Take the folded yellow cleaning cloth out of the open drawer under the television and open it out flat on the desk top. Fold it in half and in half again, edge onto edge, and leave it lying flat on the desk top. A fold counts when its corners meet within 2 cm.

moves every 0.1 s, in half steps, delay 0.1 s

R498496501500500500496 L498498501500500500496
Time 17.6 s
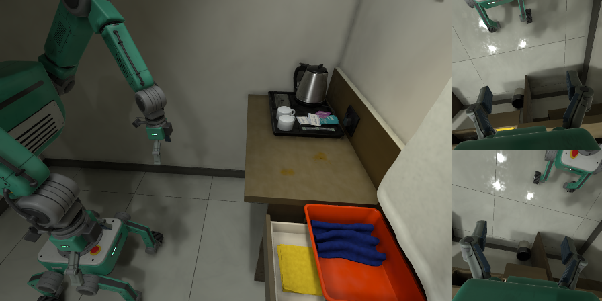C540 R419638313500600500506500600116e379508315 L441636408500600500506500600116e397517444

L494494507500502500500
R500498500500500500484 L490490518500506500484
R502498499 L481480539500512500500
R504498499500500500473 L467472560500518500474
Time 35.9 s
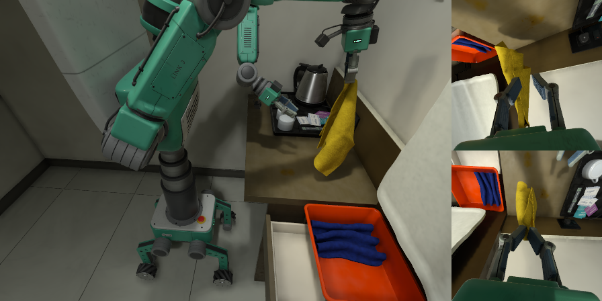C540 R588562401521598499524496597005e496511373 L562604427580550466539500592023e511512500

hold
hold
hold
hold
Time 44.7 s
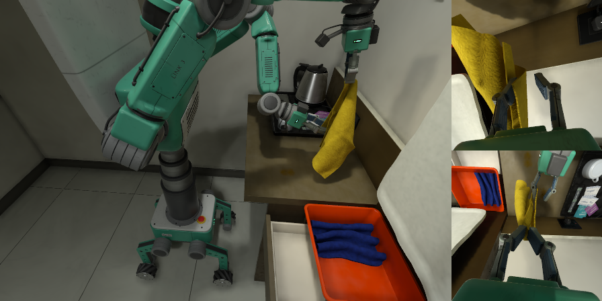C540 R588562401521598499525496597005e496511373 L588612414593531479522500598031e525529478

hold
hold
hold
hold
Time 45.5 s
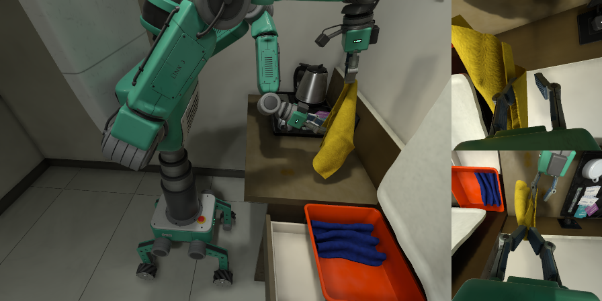C540 R588562401521598499525496597005e496511373 L588612414593531479522500598031e525529478

hold
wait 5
L498496500500500500469
hold
hold
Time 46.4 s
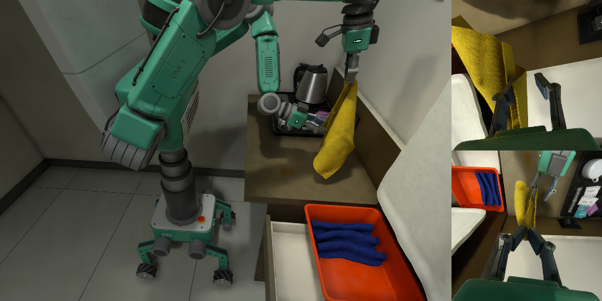C540 R588562401521598499525496597005e496511373 L588612414593531479522500598031e525529478

hold
L498498501
hold
hold
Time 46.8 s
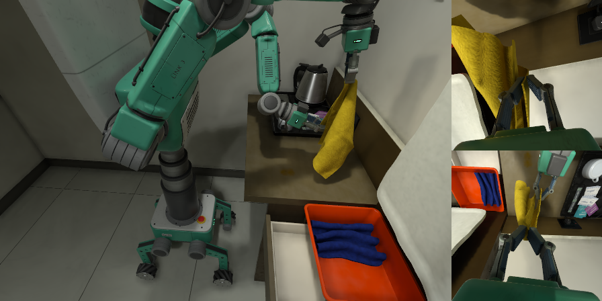C540 R588562401521598499525496597005e496511373 L588612414593531479522500598003e525529478

hold
hold
hold
hold
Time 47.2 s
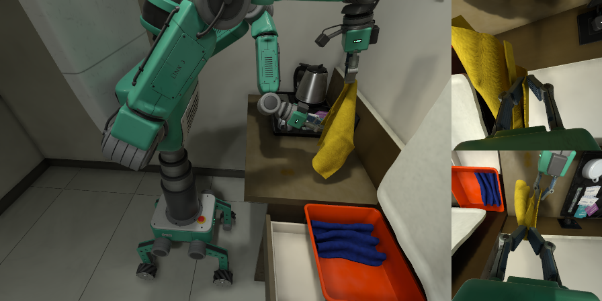C540 R588562401521598499525496597005e496511373 L588612414593531479522500598003e525529478

hold
hold
Le521522524
Le537542550
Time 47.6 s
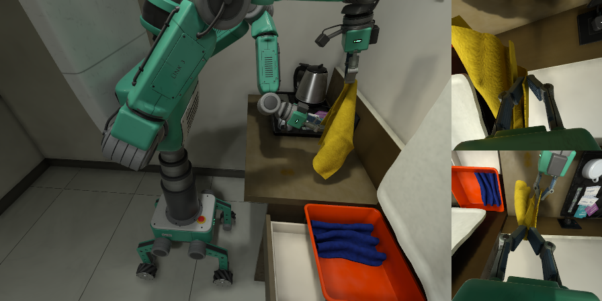C540 R588562401521598499525496597005e496511373 L588612414593531479522500598003e525529478

Le545558560
Le545564560
Le542568557
Le533560545
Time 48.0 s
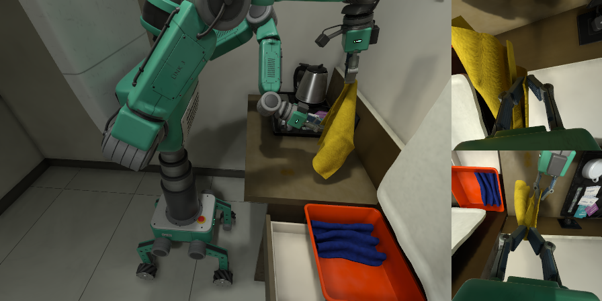C540 R588562401521598499525496597005e496511373 L588612414593532479522500598003e533539489

hold
hold
hold
hold
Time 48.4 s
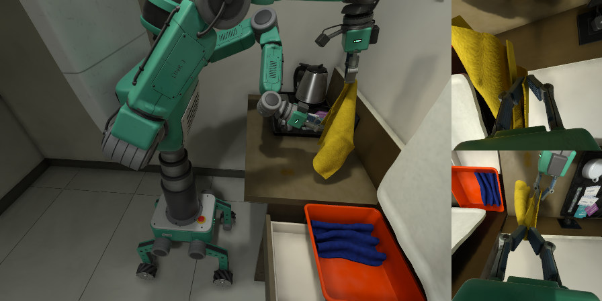C540 R588562401521598499525496597005e496511373 L588612414593531479522500598003e537546495

hold
hold
hold
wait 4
Le493486488
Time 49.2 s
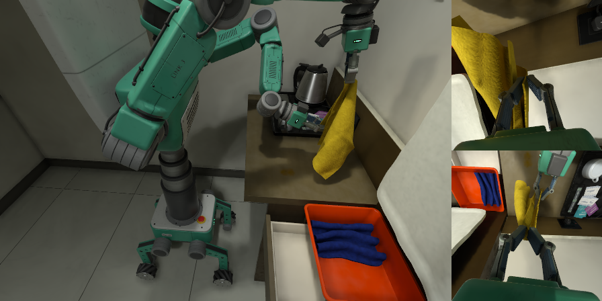C540 R588562401521598499525496597005e496511373 L588612414593531479522500598003e537546495

Le478458464
Le465440447
Le459438439
Le454444434
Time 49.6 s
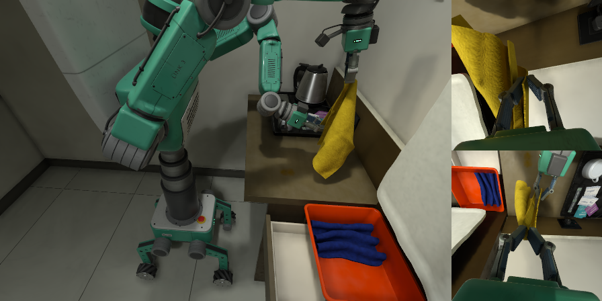C540 R588562401521598499525496597005e496511373 L588612414593531479522500597003e533539489

Le451448431
Le450458433
R499496498500498498500 L500496502502504500500e467472459
R499496496499494498500 L501496504502510500500e488488497
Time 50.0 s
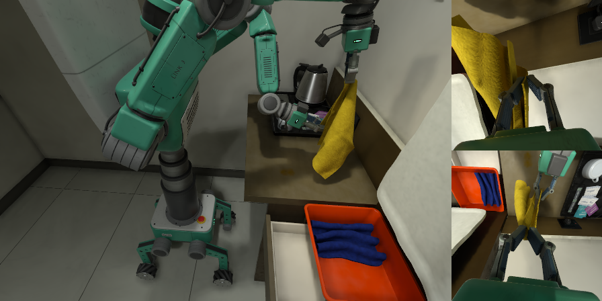C540 R588562401521598499525496597005e496511373 L588612414593531478523500597003e523527475

R503496495496486499500 L506492510502522500500
R506500493494478501500 L508490516503532503500
R509500490492476500500 L512486519503540503500
R507500487492474498500 L512486519503544503500
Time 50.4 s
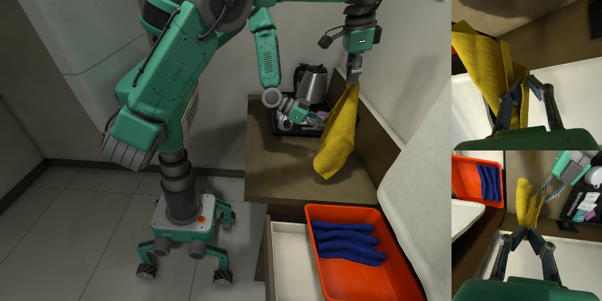C540 R589562400521598498513499599005e497511372 L590611416587533463539498592003e522525480

R507500487492472498500 L513484522503546503500
R510502486492472498500 L515480522504546501500
R510502484490472498500 L515478522504546501500
R510502482490472498500 L515478522504544501500
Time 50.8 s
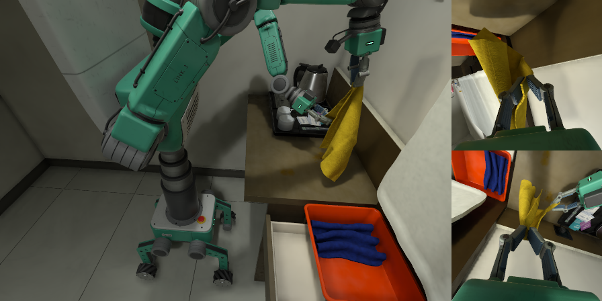C540 R591563397523597497494505600005e498512369 L593608420571535439567496575003e525526502

R511504480490466500500 L517474525504542499500
R513508478488462499500 L521470525503540495500
R516512475488458497500 L525466526504540493500
R516512475488458497500 L526464529504538491500
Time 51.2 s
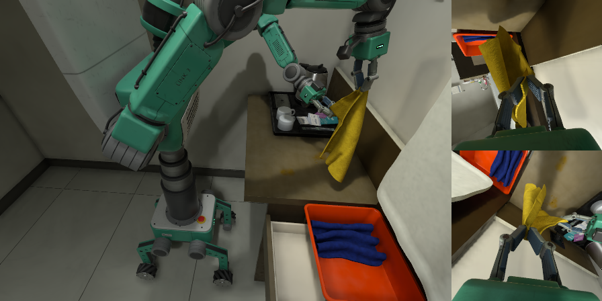C540 R595565393525597495469513594005e500513366 L597603425550537422585493551003e528540527

R516512477488458499500 L526462531508532492500
R516514477488460499500 L521464525514526491500
R513514478488460497500 L515462514525516491500
R513514480488462497500 L513462507535504492500
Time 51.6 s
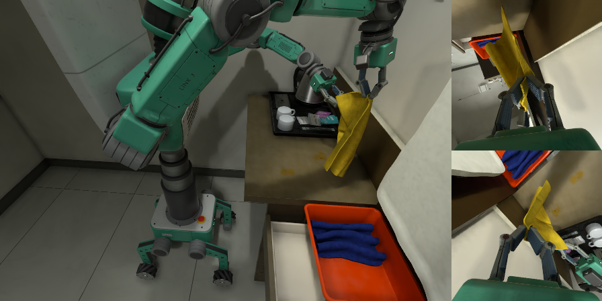C540 R599568389527596494443521579005e503514362 L603596432535541416594485531003e530563542

R512512482490464498500 L511460507544496490500
R512512484490464498500 L510462509545492490500
R513512487490464498500 L513464507543494492500
R512512491490466498500 L513466505543496492500
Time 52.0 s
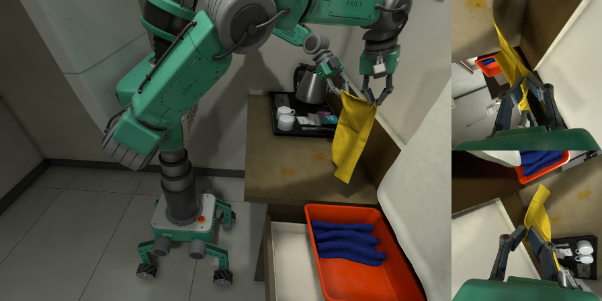C540 R602572386530595495424527559005e505516358 L606589434540562432592470526003e528546534

R514510493490468498500 L514468503545498494500
R514506495490470498500 L514468501546500498500
R512504493492472498500 L513470499545500500500
R512504493492472498500 L513470499546502498500
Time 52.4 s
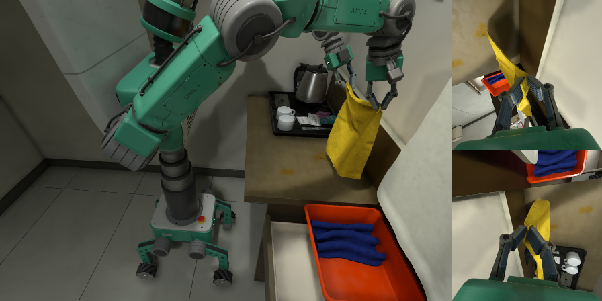C540 R606574385532594495413532538005e508518356 L609583435541579455591461515003e526533521

R512504493492472498500 L513472499546502498500
R509504496492472498500 L511476498545502500500
R507506497492474498500 L508482500545502500500
R503510497492474498500 L504488501543502500500
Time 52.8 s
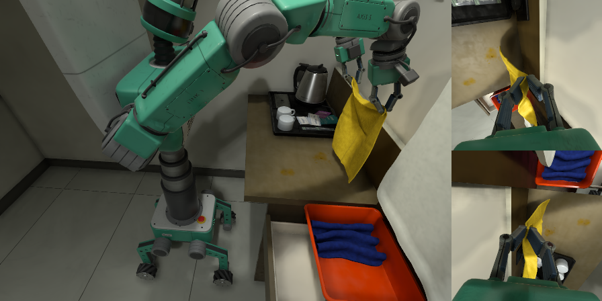C540 R609575384534594497408534518005e510520355 L612578435541590482591459501003e526528503

R494524499494482501500 L496508501529502499500
R488538499498492501500 L485530501513500499500
R479552503501500504500 L476550505e507508514
R470556503501500504500 L470560505
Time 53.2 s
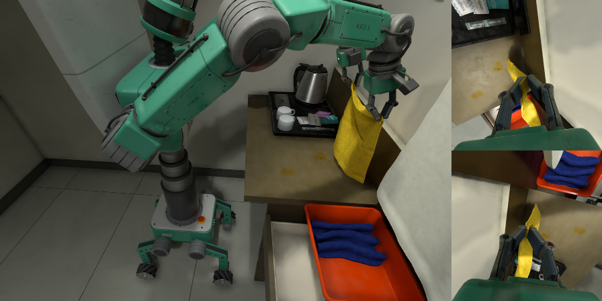C540 R608582383534594497406534507005e510521353 L611582435541591498591459493003e526527493

R456562504501500506500e499498485 L456566504
R443564505501500506500e495494485 L443566507
R429566506501500506500 L428564508
R421568506500500508500 L418568507
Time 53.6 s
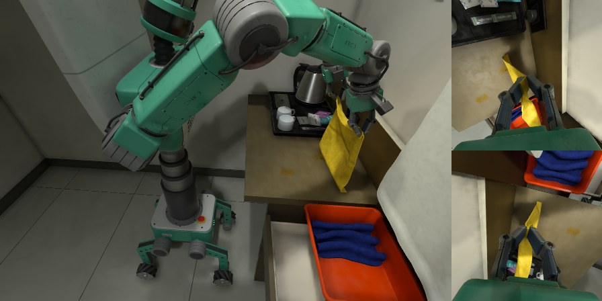C540 R598596384530595498405530508005e509519350 L602596436541591497591459493003e524525498

R416568507500500508500 L414566506
R416566507500500508500 L414566506e487486503
R421566506502500511500 L418566507e491490496
R426564507502500511500 L422566508e491490486
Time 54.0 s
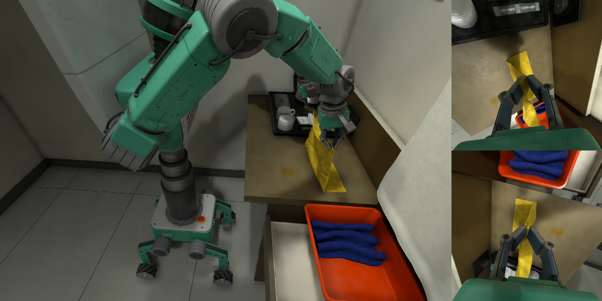C540 R581611385525597498403525508005e504515350 L584611437541591497591459493003e520520500

R429564506502500511500 L427564505e491492475
R429564506500500510500 L427564505e493492468
R431564504500500510500 L427562505e493494459
R431562506502500511500 L429560506e494498455
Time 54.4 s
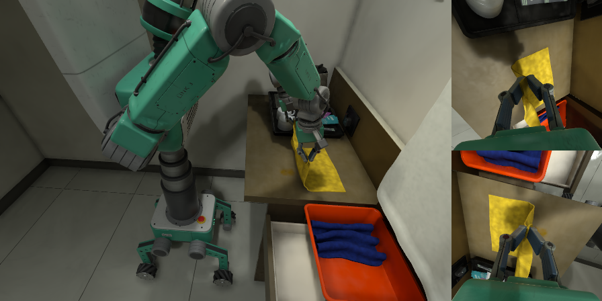C540 R567625387518598498402518508005e504515352 L569625439541591497591459493003e517517495

R431558506502500511500 L431556506e503508468
R433550505502500511500 L431552506e510514474
R433544505502500511500 L429546506e512514476
R431540506502500511500 L427540505
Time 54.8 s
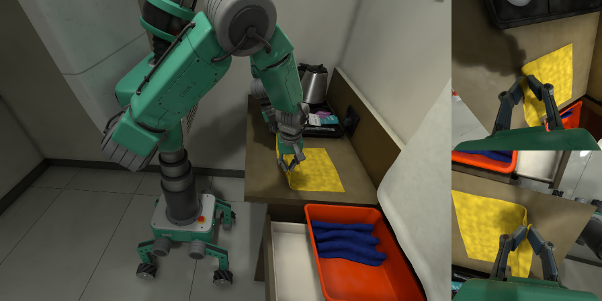C540 R553637388510599499401510508005e505516356 L555637440541591497591459493003e517517487

R431534506500500510500 L426534507
R433530507500500510500 L430530508
R450528505502500511500 L447528506
R471530501 L471530501
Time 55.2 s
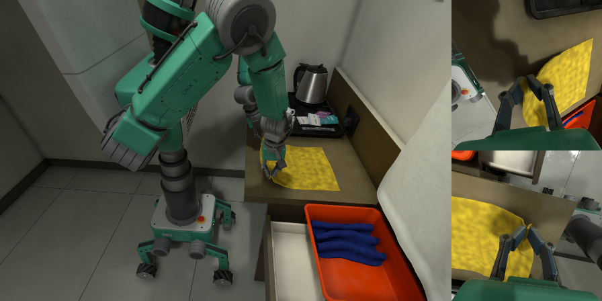C540 R539645389503600500400503508005e506517360 L540645441541591497591459493003e519520483

R492532500501500504500 L492530500
R502530500 L502530500
R504522501 L504524501
R504514501 L504514501
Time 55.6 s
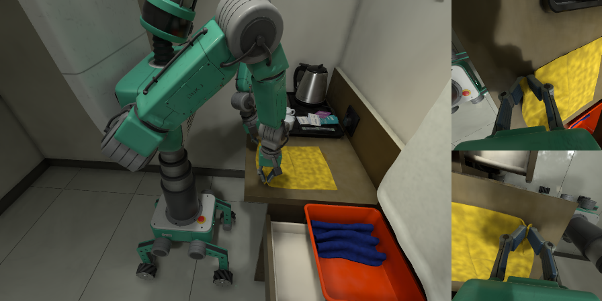C540 R538652389500600500400500508005e510521362 L539652441540591497591460493003e523526481

R502506500 L502506500
hold
L498498500
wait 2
L502496500
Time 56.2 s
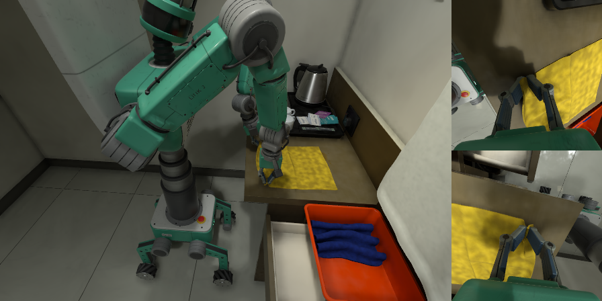C540 R538654389501600500400501508005e511523363 L539653441541591497591459493003e525528480

R498498500500500500513 L506496499500500500514
L513494499
R498496500500500500530 L515494499500500500531
L513490499
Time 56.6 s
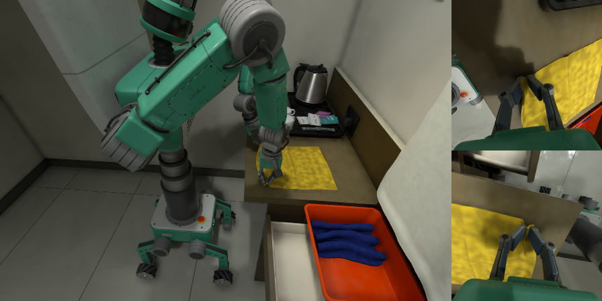C540 R538654389501600500400501508017e511523363 L541653441540591497591459493003e525528480

R498494500 L504486499
R498482500 L489478502
R498464500 L470470503
R498446501 L462458503
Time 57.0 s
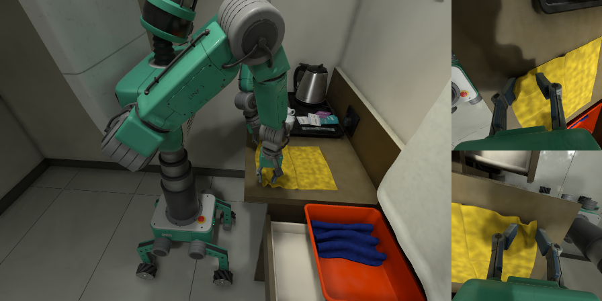C540 R538651389501600500400500508035e511522362 L541650441540591497591460493034e523525481

R498436500 L460450503501500502500
R513438497 L494448501503500513500e460456521
R530444493 L536448494503500523500e476470540
R552454490500500502500 L575452489500500527500e513502567
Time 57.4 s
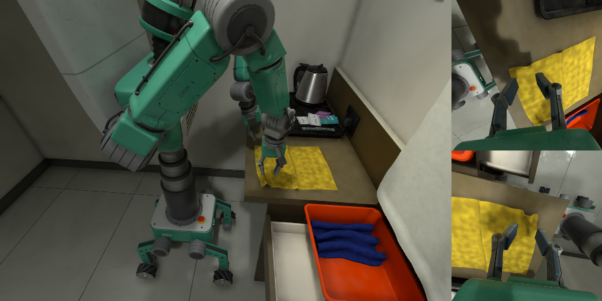C540 R540639389501600500400501508035e505516356 L537640441535594498593465492034e515517483

R563464486 L592458487500500527500e550540584
R569476486 L597472488502500527500e568570578
R574484485 L595482488502502527500e568582551
R576492483 L588492486502502525500e559580520
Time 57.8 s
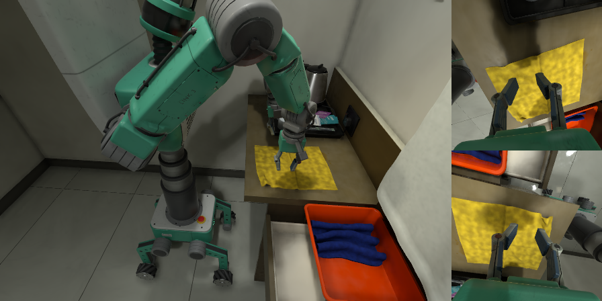C540 R553633386500600500400500508035e507517348 L557633439516599499598484493034e522522498

R578494482 L582494482503500521500e552574498
R563498484 L563498484503500515500e538560488
R542496489 L542498489500500510500e524540487
R517496496 L518496494e512522491
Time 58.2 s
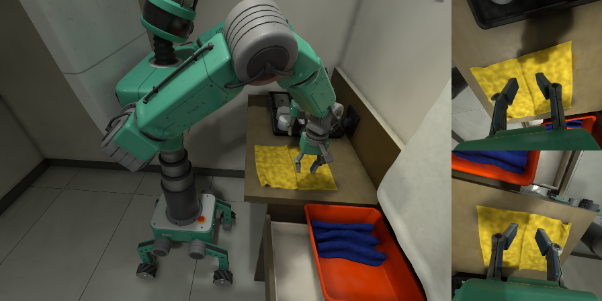C540 R569633382499600500400499508035e513524345 L573632436501600500600499492034e532537500

hold
hold
R498498500 L498498501
L498498501500500500500
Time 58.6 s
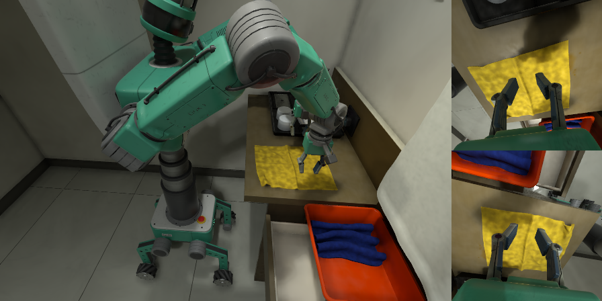C540 R570632382500600500400500508035e514525345 L574632435500600500600500492034e534539499

R495508503 L493508503
R492520508500498500500 L486522505500498500500
R484544515500496500500 L473546508500496500500
R479566520500494500500 L464568512500494500500
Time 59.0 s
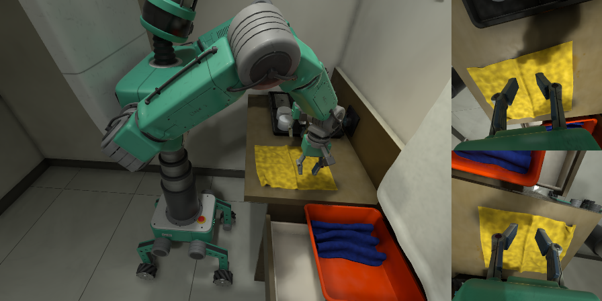C540 R569636383500600500400500507035e515526346 L573636436500600500600500493034e534539499

R479572518500494500500 L469572511500494500500
R489562510498494500500 L482562508500496500500
R495548503 L493546504e514532491
R496536501 L496536501500498500500e514530493
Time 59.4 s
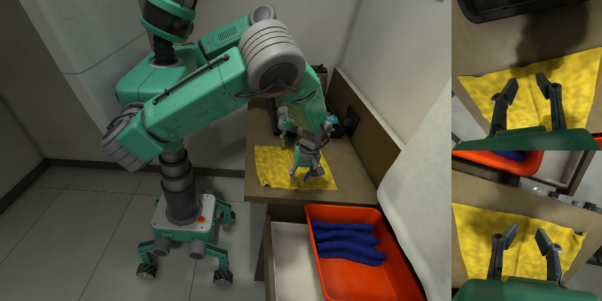C540 R566650386500600499400500503035e519532351 L568650438500600500600500496034e536543497

R498520500 L498522500e510522494
R498508500 L496510499
hold
R498500500
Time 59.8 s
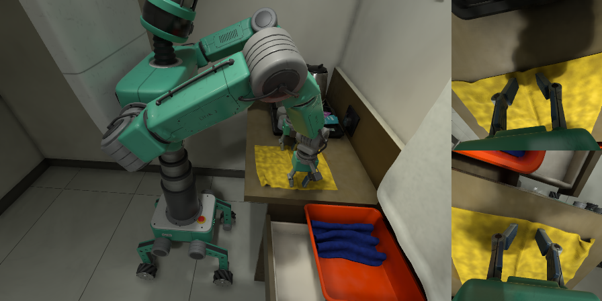C540 R566654386500600499400500503035e521536352 L568654438500600500600500497034e537546496

hold
hold
hold
L498500500
R498502500 L498502500
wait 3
R498502500502500500490 L498502501500500500490
R499502498502500500490 L498502501500500500490
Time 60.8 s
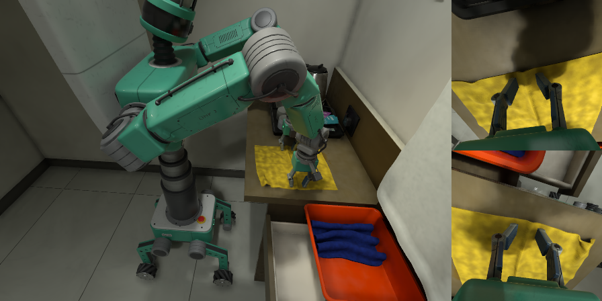C540 R566654386500600499400500503035e521536352 L568654438500600500600500497034e537547496

R498502500500500500490 L498502501500500500490
L498502500
R498502500500500500490 L498502501500500500490
R499502498500500500490 L498502501500500500490
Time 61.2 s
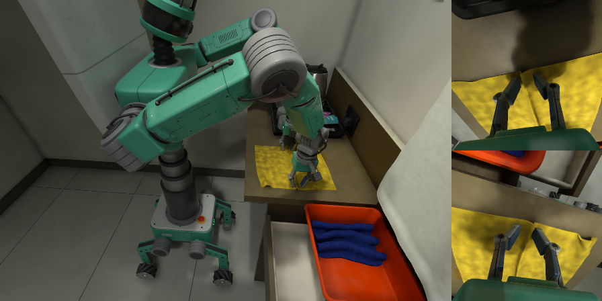C540 R566654386500600499400500503025e521536352 L568654438500600500600500497025e537546496

R498502500500500500491 L498502501500500500490
R498500501500500500492 L498500500500500500492
R498500501502500500495 L498500500500500500493
R498500500 L500500502
